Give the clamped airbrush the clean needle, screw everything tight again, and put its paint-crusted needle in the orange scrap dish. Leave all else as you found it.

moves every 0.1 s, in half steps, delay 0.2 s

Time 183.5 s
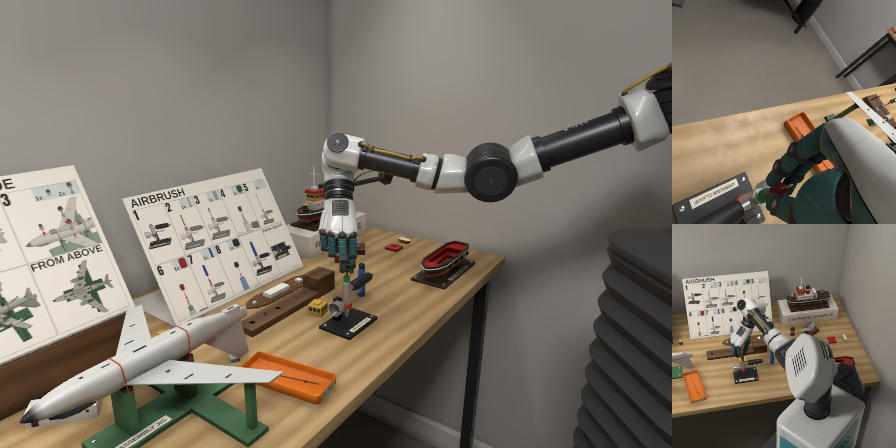C518 R503601481500600500502500400003t515537625i524555626m506556625r491540559l479539554e573550479

R502500498500512500500t501512496
R502500498502536500500t501514495i499493497m500495497l500501499
R504498497502554500500m500496498r499501499
R504498497500562502500i498493497l500501499
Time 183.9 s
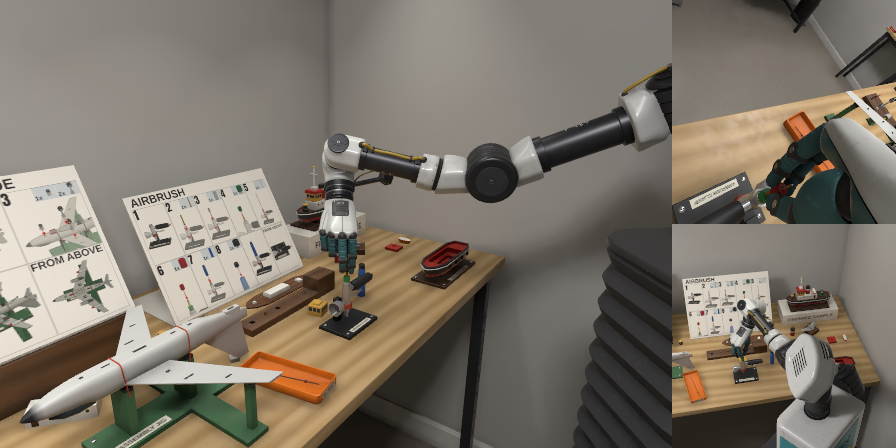C518 R503601481500600500496500400002t515538624i524555626m506554625r491541557l479541552e576554481

R502498496500578502500r499502499
R502498496500596500500
R503498494500612500500
R502498496498618502500
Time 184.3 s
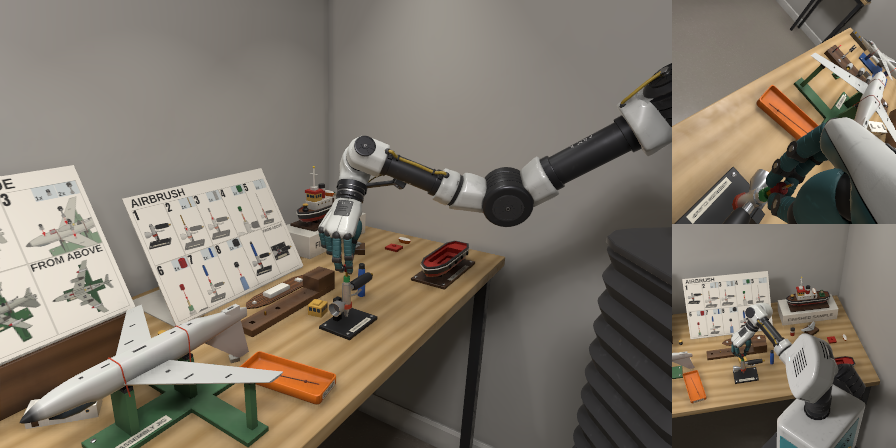C518 R503601481500600501451501413001t514538624i524555625m506555625r490542556l478542551e589569485

R501498494500620502500
R500496496500620502500
R500496496500622500500
R500496496502620500500
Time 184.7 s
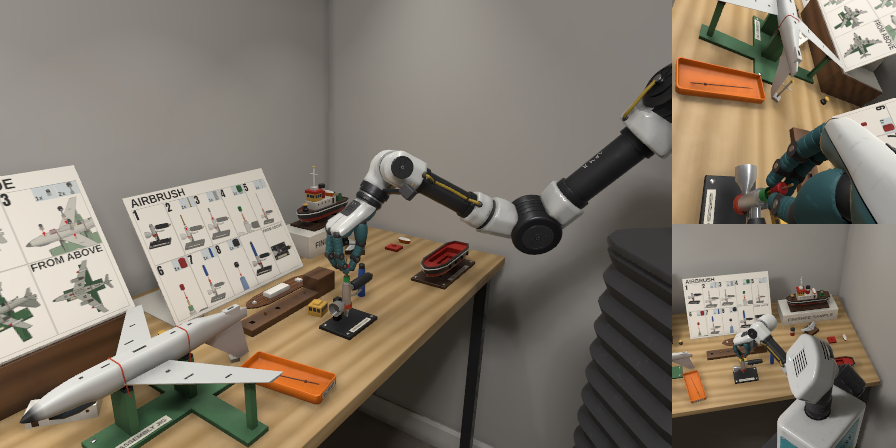C518 R504601481501600500407501464001t514538624i524555625m506555625r490543556l478542551e599579480

R499498496502620500500t503513496
R498496498502620500500
R498496498502620500500
R498496498502622498500
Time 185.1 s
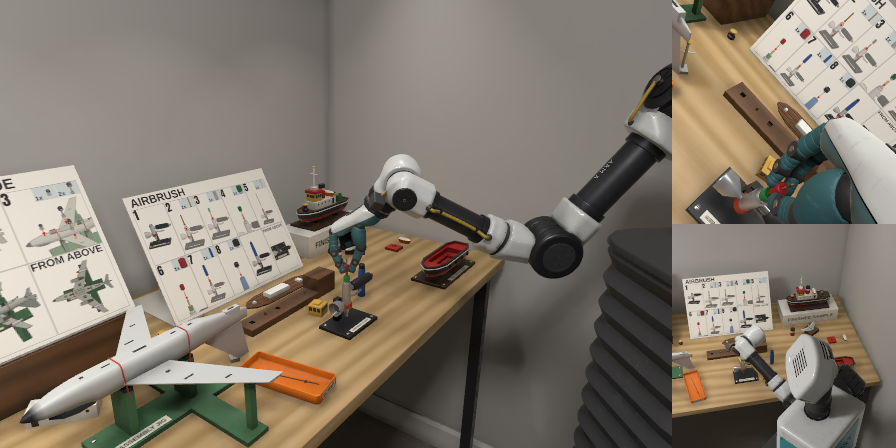C518 R503601481500600499410501545001t514538624i524555625m506555625r490543556l478542551e598582461

R500496498504618499500
R500496500504616500500
R500494500502608500500
R500494500502590500500
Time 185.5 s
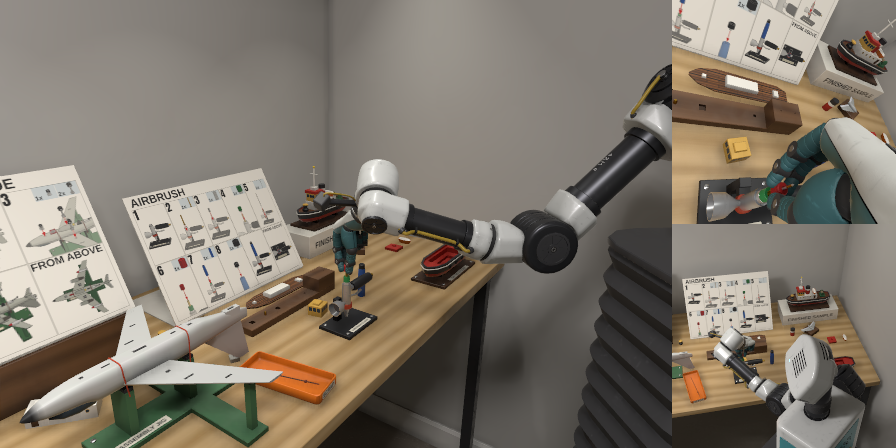C518 R503601480500600499471501596001t514538624i524555625m506555625r490543556l478542551e588574450

R500494500500578500500
R502494500500566500500
R504494500500542500500
hold
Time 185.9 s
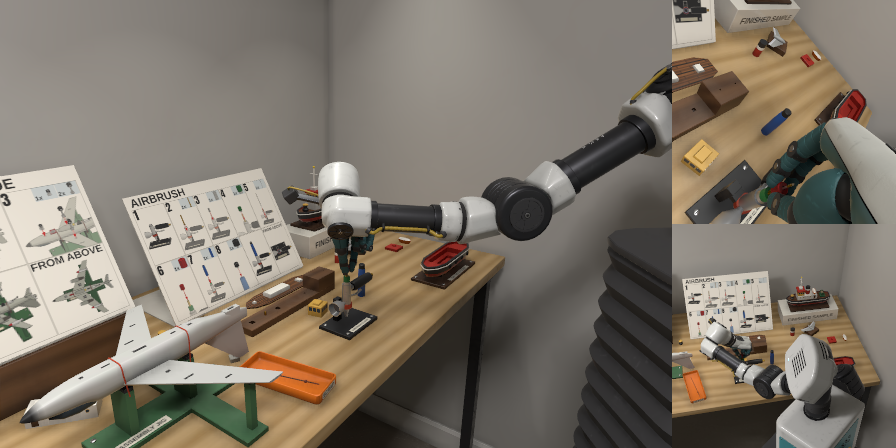C518 R503601480500600500535501594001t514539624i524555625m506555625r490543556l478542551e574557449

hold
Rt503509497i499495498m500497498
hold
Rm500497499
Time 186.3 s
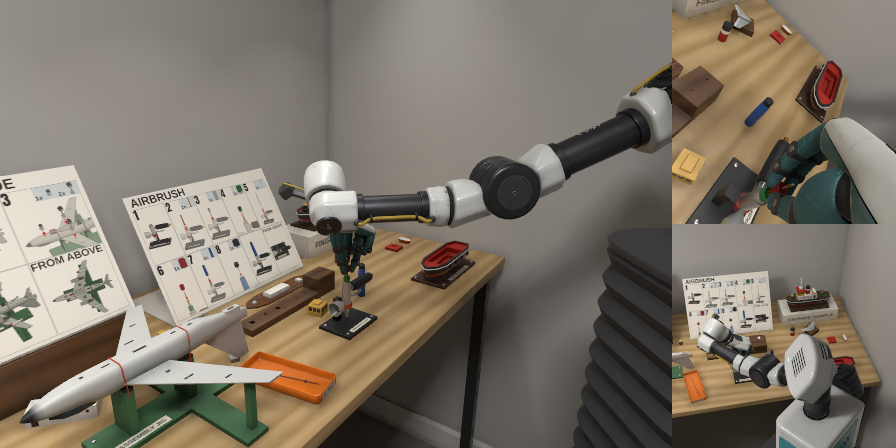C518 R503601480500600500551501586001t514538624i524555625m506555625r490543556l478542551e570550450

Rt501506498i499496499m500498499
R502496500502502500500t500502500i500499500m500499500
Rt500499500i500501500m500501500
R502494498500504500500t500497500i500504500m500504500
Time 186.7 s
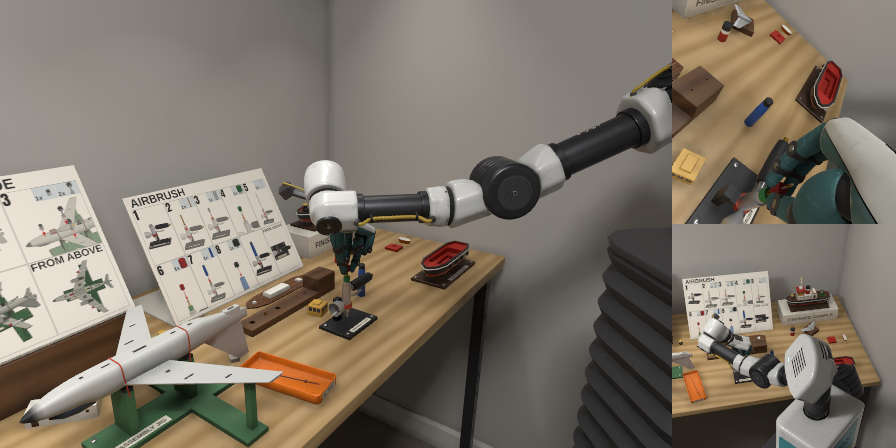C518 R503601480500600500551500586002t515538624i524555625m506555625r490543556l478542551e570550450

Rt501495500i500506500m500506500
R502496498500504500500t501494499i500507500m500508500r500498503l500499501
R502498498500498500500t500496500m500505500r500498506l501498505
R502496498500474500500i499502500m500502500r500499505l500499504
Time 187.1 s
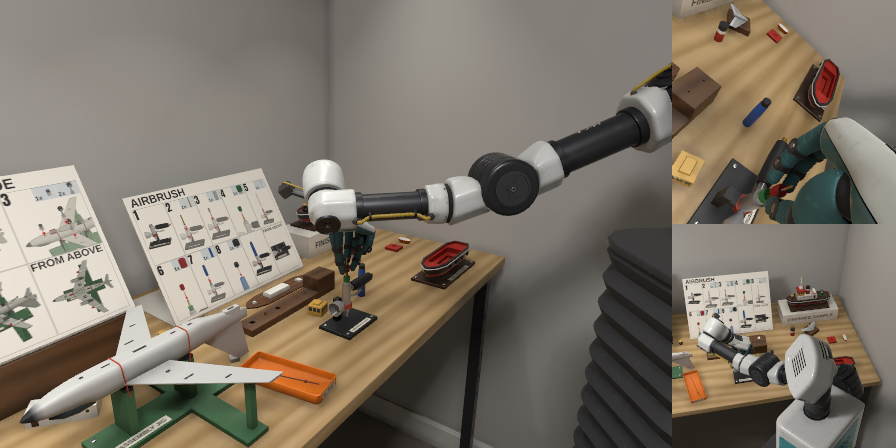C518 R503601481500600500553500585013t515532625i524560625m506561625r490542556l478542551e569548450

R504496497500452500500r500500503l501499506
R506498497500440500500t500501500r500500502
R504496497500430500500r500500502l501499504
R502496498502412500500r500500502l500500502
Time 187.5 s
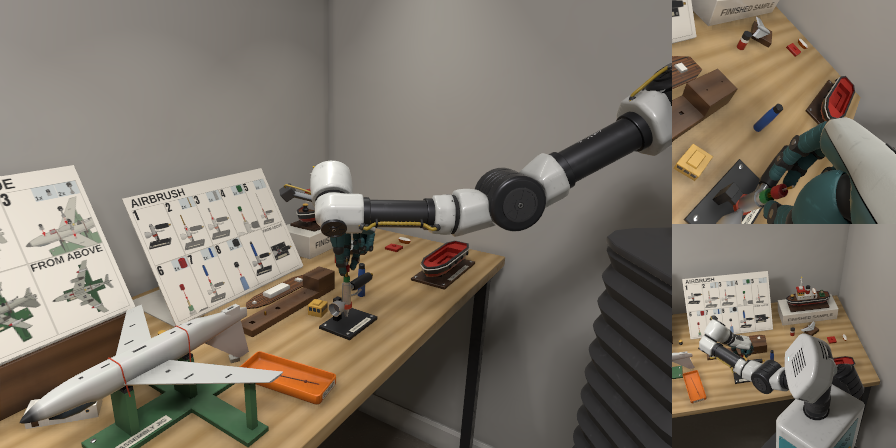C518 R503601481500600500535500594018t515530625i524563625m506563625r490541562l478540556e573555449

R502498498502398500500r500500502
R504498499500388500500r500500502l500500501
R504496500500382500500
R504496500500378502500r500500501
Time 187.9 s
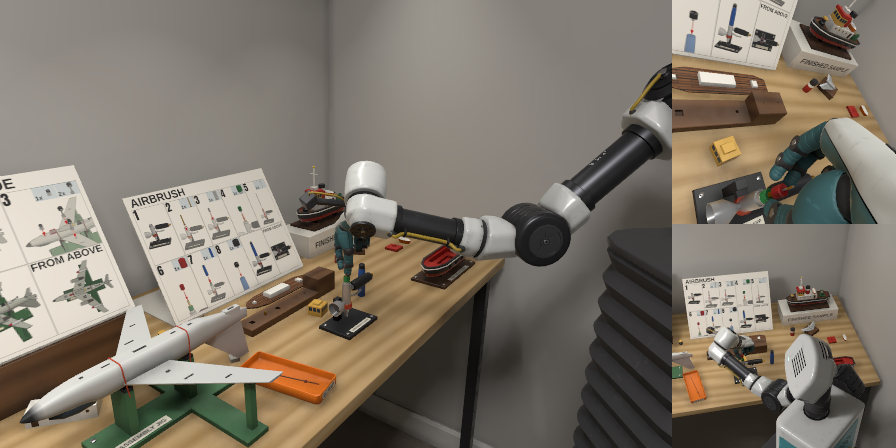C518 R503601480500600500473500596017t515531625i523563625m506563625r490541564l478539559e585571449

R504496499500378502500
R502496498500380502500
R500496498500380502500
R502496498500378500500
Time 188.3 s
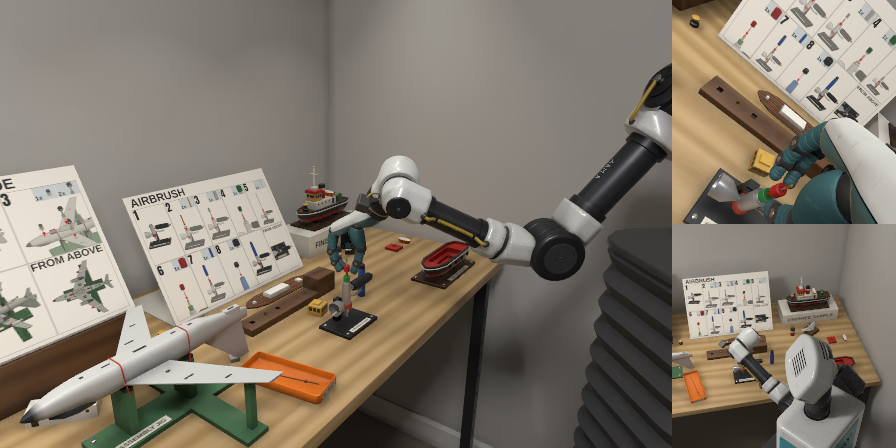C518 R503601481500600500407500536017t515531625i523563625m506563625r490541565l478539560e599583463

R502496498498378500500
R502494498498380500500
R502494500498380500500
R502494500498384500500
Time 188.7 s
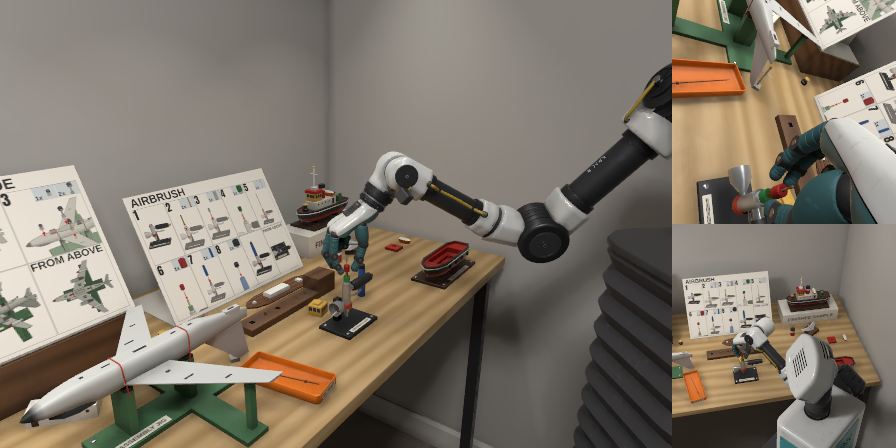C518 R503601481500600501411501455017t515531625i523563625m506563625r490541565l478539560e598578481

R502494500496388498500
R502494498496406498500
R502494498498424500500
R502494496500436500500
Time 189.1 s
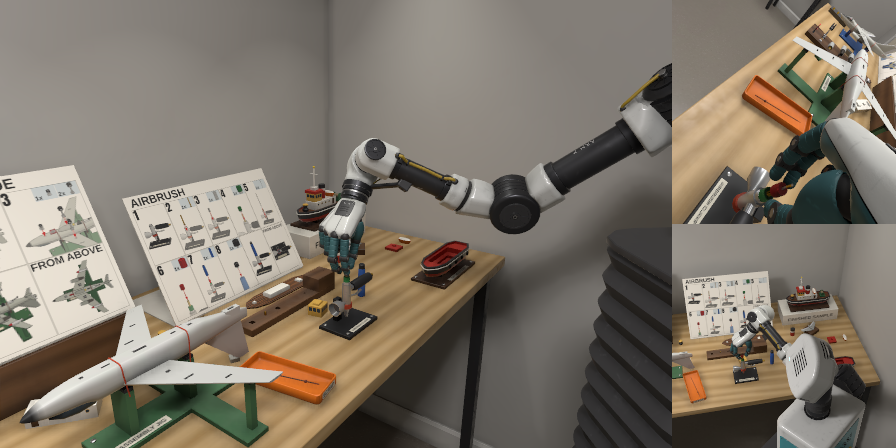C518 R503601481500600501458501409017t515531625i523563625m506563625r490541565l478539560e588568485

R502494496500442500500
R502494498500460500500
R504494497
hold
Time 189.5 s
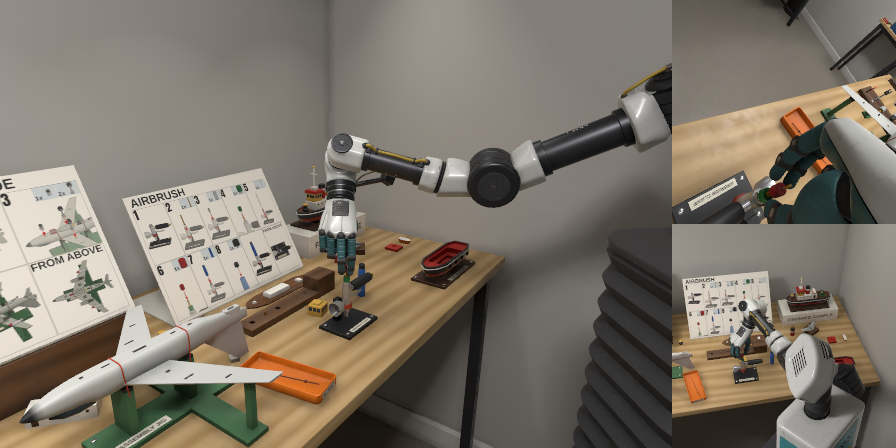C518 R503601481500600500503500400017t515531625i523563625m506563625r490541565l478539560e573549479

hold
hold
Rt500506500i500495500m501496501
hold
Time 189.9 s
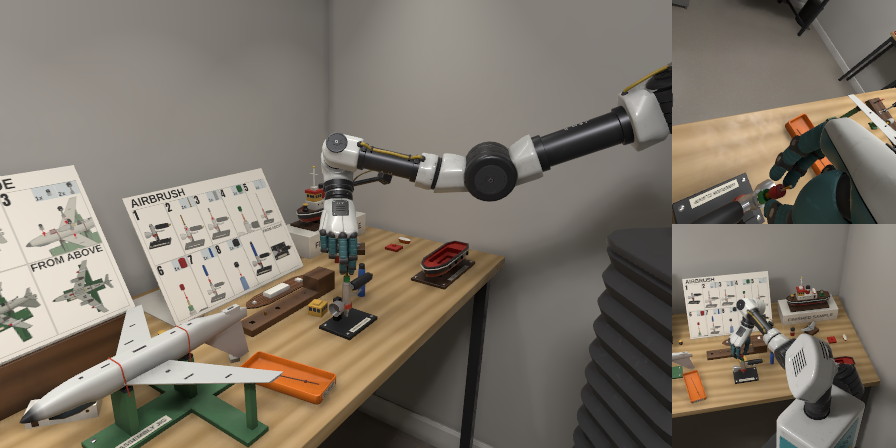C518 R503601481500600500504500400017t515531625i523563625m506563625r490541565l478539560e573549479

R502496498i500495500m500495500
Rt500503500i500494500m500494500
Rt500500499m500494500
Ri500499500m500494500
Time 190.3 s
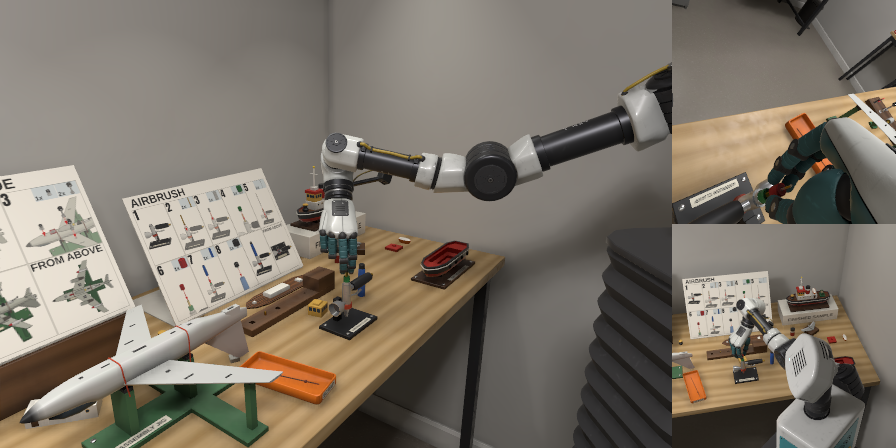C518 R503601481500600500504500400007t515536625i524558626m506559626r490541565l478539560e573549479

Rt500505499i499497499m500499499
Rt501511497i499495498m500498498r500500499l501500498
Rt501513497i499494498m500498498r500500497l501500497
Rm499496498
R504496499500510500500t501510497r500500497l501500497
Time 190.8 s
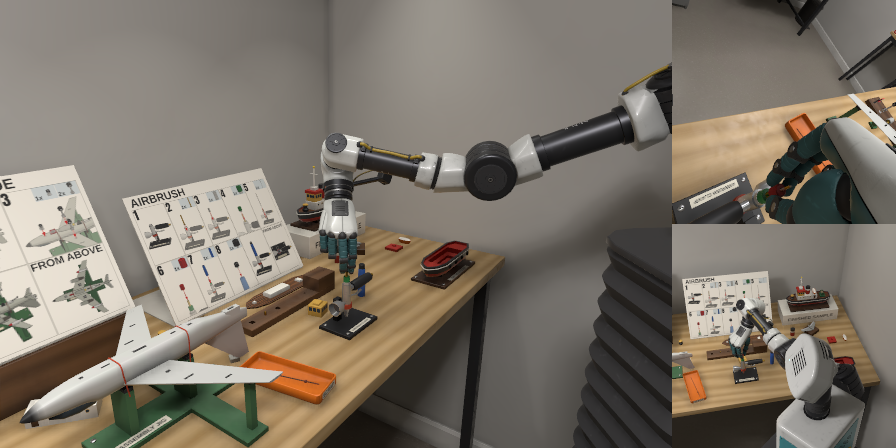C518 R503601481500600500504500400004t515537624i524556626m507555626r490541565l479539559e573549479

R504496497500532500500r500500497
R504496497500550500500i498494498l500500498
R504496497500558500500t501510497r500500497l500500498
R502496496500568500500t501511496i498493497m500496497l500500498
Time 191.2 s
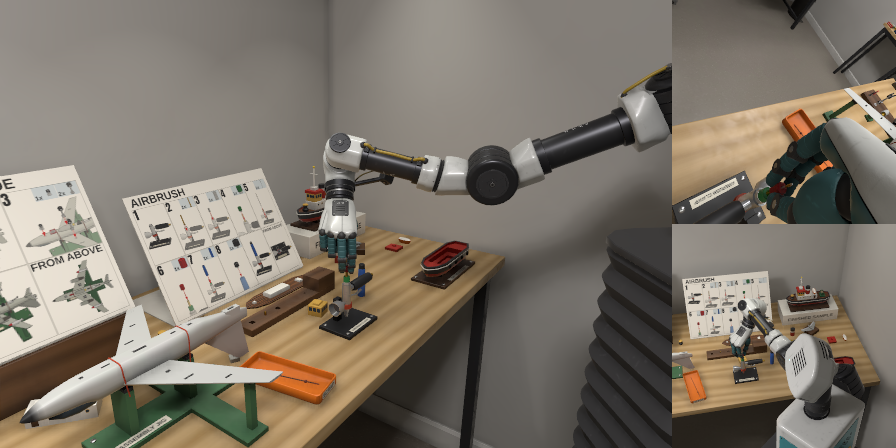C518 R503601481500600500495500400002t515538624i524556626m506555625r490540561l479539556e575553481

R502496496500586502500t501512496r500501497l500501498
R502496496500602502500l500501498
R502496496500612502500t501513495m500495498r500501498
R501496494500616500500r500501498l500501499
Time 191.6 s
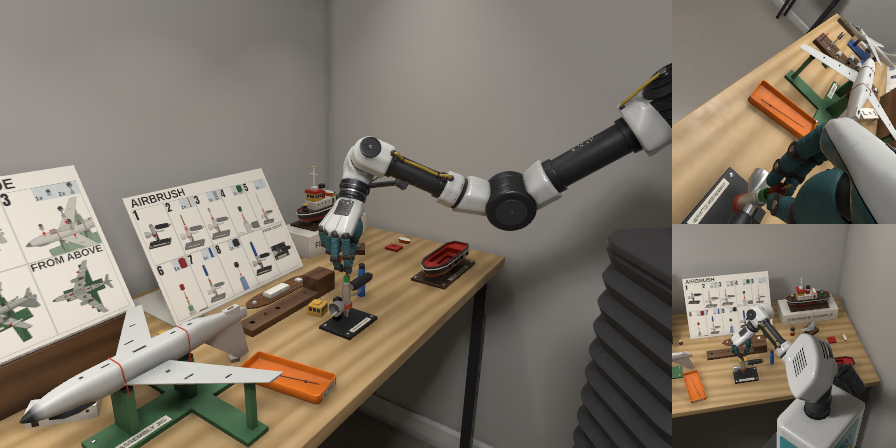C518 R503601481501600500449501414002t515538624i524555626m506554624r490540559l479540553e588568485

R501496494500618500500t502513496l500501499
R500496496500620500500r500501499
R500496496500620500500
R500496496502620500500
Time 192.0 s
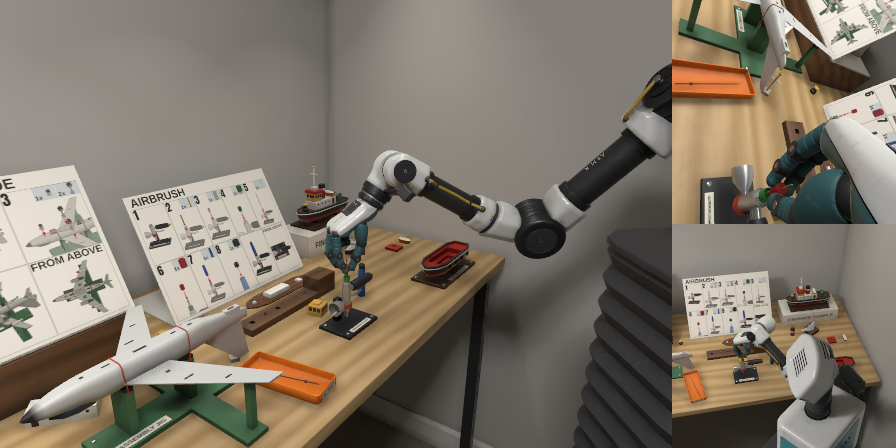C518 R503601481501600500403501475002t514538624i524555625m506554625r490542556l478541552e599580478

R500496496502620498500
R499496496502622498500
R498498498502620498500
R498496498502618498500
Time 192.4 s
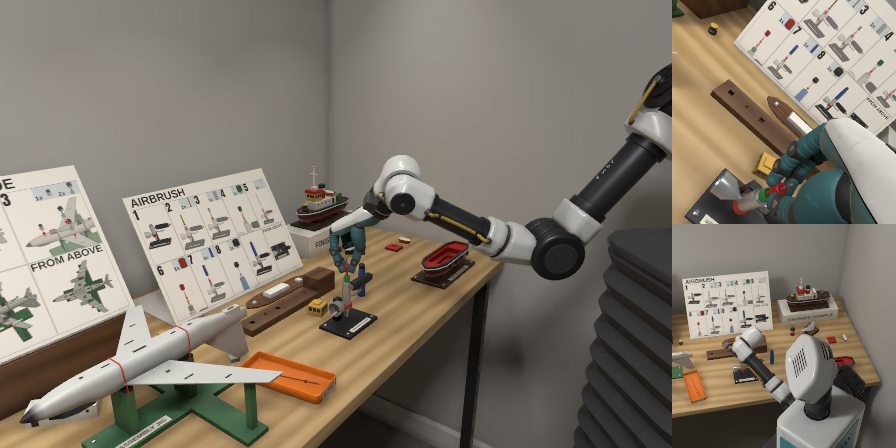C518 R503601481500600499416500555002t515538624i524555625m506554625r490542556l478541551e598582459

R500496498502618498500
R500496498502612498500
R500496500500596498500
R500496500500580498500
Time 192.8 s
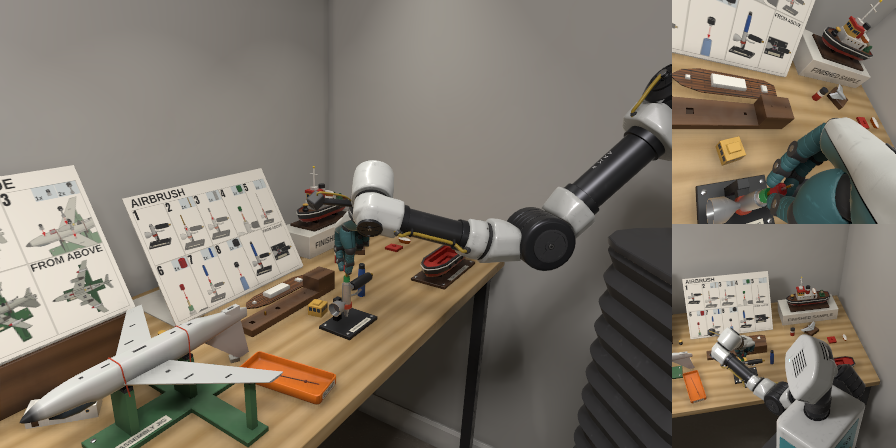C518 R503601480499600499483501599002t515538625i524555625m506554625r490542556l478541551e586572450

R502496500500572498500
R502494500500552498500
R502494500498526498500
hold
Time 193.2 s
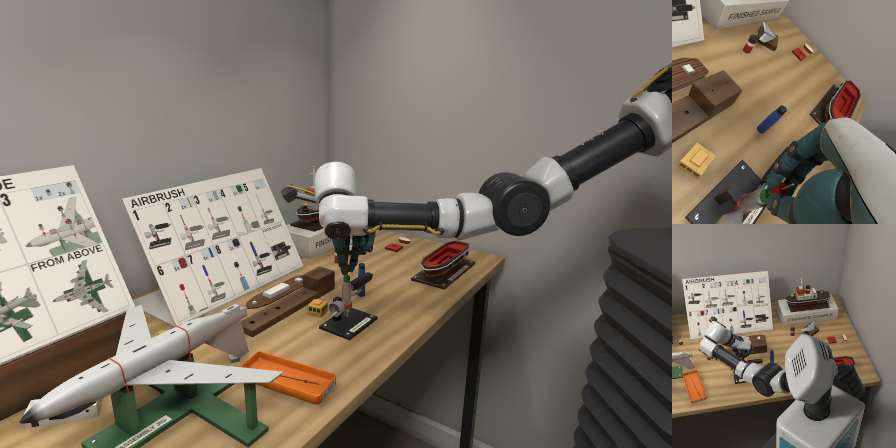C518 R503601480499600500541500591001t514538624i524555625m506554625r490542556l478541551e573555449

hold
R504496499500500498500r499501500
Rt501506498i499497499m500497499
R502496498500502498500t500499500i500501500m500501500r500499500
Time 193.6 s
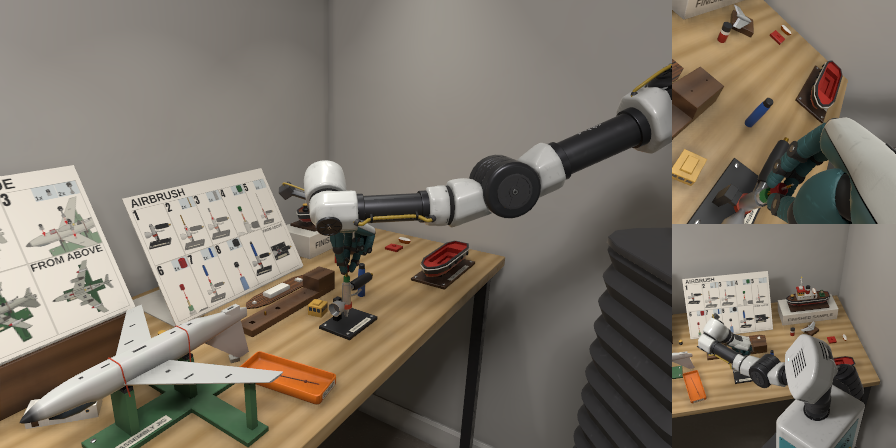C518 R503601481499600500551500586002t514538624i524555625m506555625r490542556l478541551e570550450

Rt500498500i500502500m500503500r501499500
R504496499498504498500t500496500i500504500m500504500
Rt501494500i500507500m500507500r500499502l500499501
R502494498500498500500m500507500r500499504l501497503
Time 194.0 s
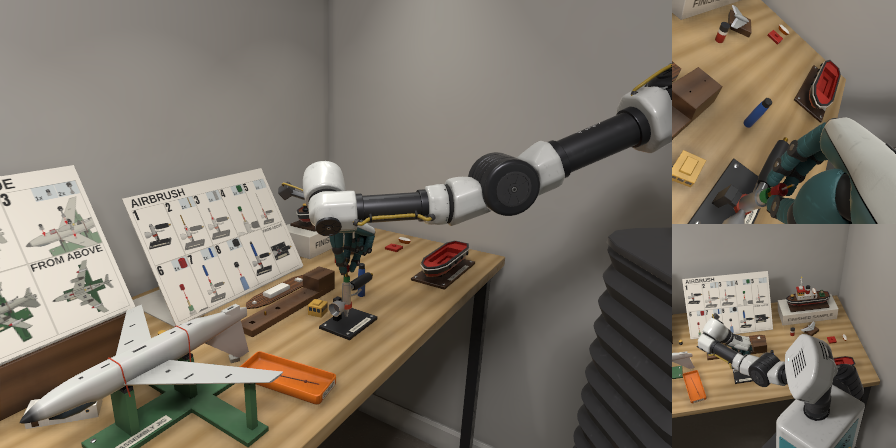C518 R503601481500600500553500585006t514536625i524556625m506557625r490542556l478541551e569549450

R502496498500476500500t501497500m501504500l501498505
R504496497500454500500i500501500m501501500r500499506
R506496497500440500500
R506496497500432500500r499500504l500500502
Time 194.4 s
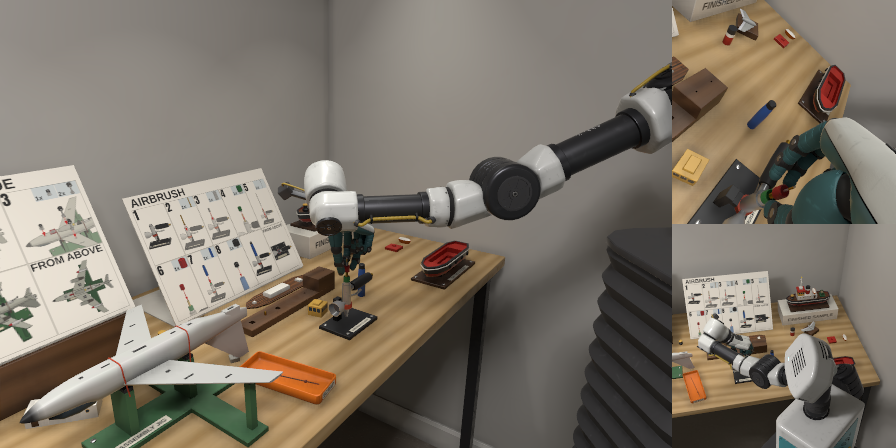C518 R502601481500600500545500589017t515531625i524563625m506563625r491541560l479539555e570550450

R504496499500416500500r500500502
R504498499500400500500r500500502l500500502
R504498499502388500500
R504496499502382500500l500500502
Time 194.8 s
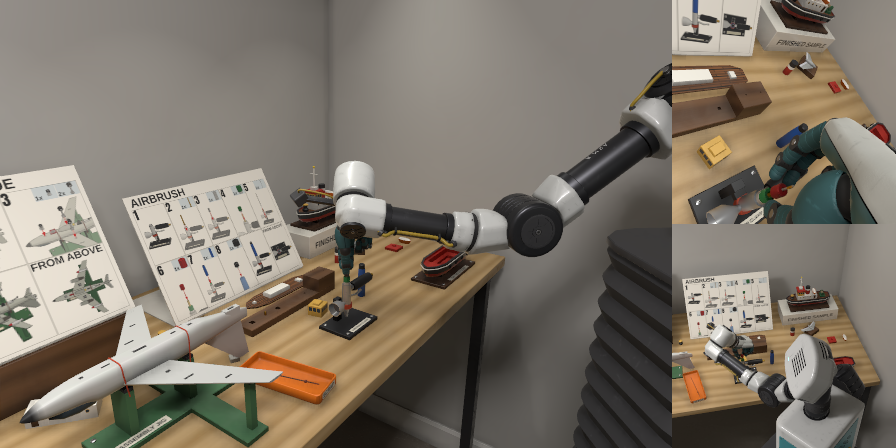C518 R503601480500600499494501600017t515531625i524563625m507563625r490540565l479539557e581567449

R502496498502378502500
R502496500500380502500
R502496500500380500500
R502494498500378500500
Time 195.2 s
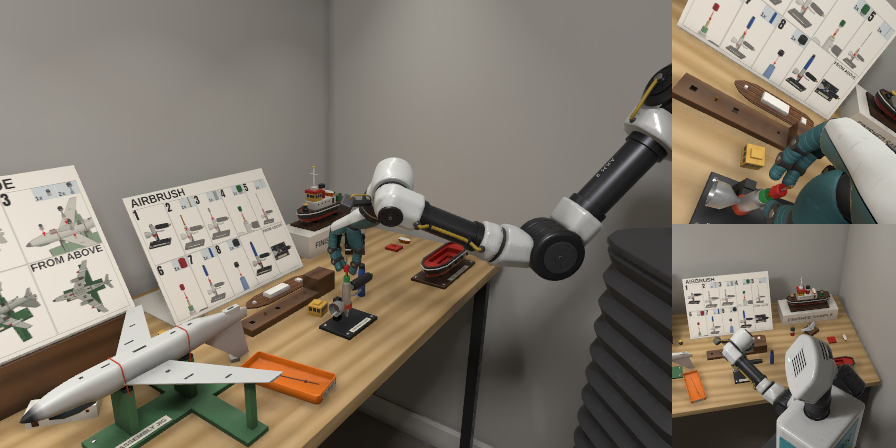C518 R503601481500600500418500557017t515531625i524563625m507563625r490540566l478539560e597582458

R502496496498378500500
R502496498498378500500
R502496498498380500500
R502494500496380500500
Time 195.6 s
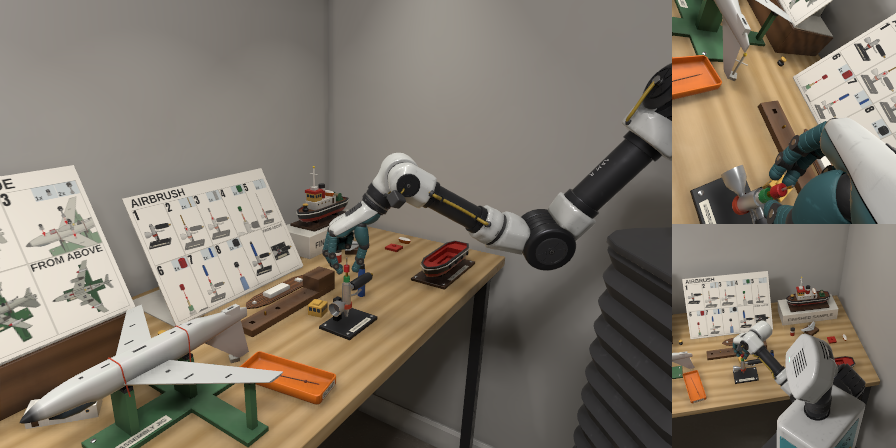C518 R503601481501600501401501487017t515531625i524563625m507563625r490540566l478539560e600582472

R500494500496384500500
R500494500496388500500
R502494498498404500500
R502492498498422500500
